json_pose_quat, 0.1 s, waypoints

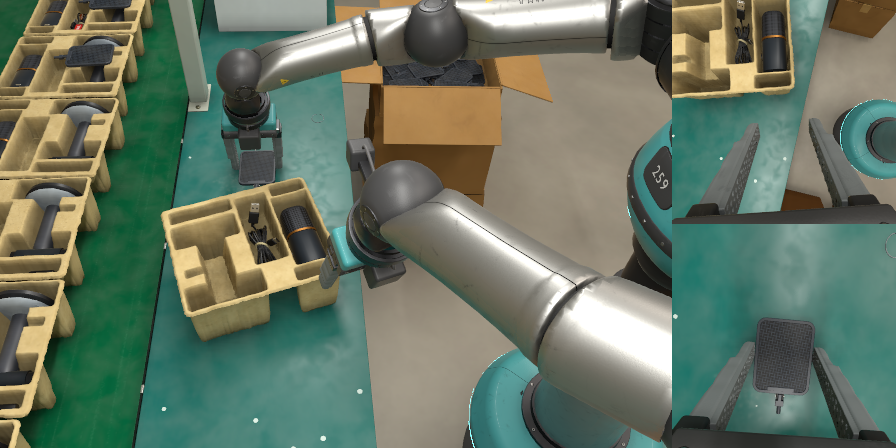R 559 -320 14, 0 -26 -97, -100 0 0, 61. L 424 39 173, 13 -38 -91, -95 -31 -1, 52. Camera 466 472 759, -3 -65 -76, -100 5 0
{"right": {"position": [0.559, -0.320, 0.014], "rotation": [0.090, 0.700, -0.702, 0.093], "gripper": 0.061}, "left": {"position": [0.424, 0.039, 0.173], "rotation": [0.118, 0.792, -0.575, 0.171], "gripper": 0.052}}

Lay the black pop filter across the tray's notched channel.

{"right": {"position": [0.561, -0.316, 0.021], "rotation": [0.089, 0.705, -0.697, 0.097], "gripper": 0.056}, "left": {"rotation": [0.122, 0.790, -0.576, 0.172]}}
